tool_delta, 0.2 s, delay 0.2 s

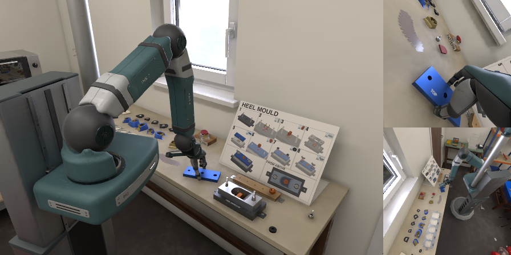R 32 667 959, 19 98 -7, 35 0 94, 36, tips 14 12 124, 15 81 125, 6 45 63. Base. Camera 682, -1 43 90, 100 2 0

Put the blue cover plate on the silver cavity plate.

R498500499502508511485t502516498i501483498m500500500 B500500500
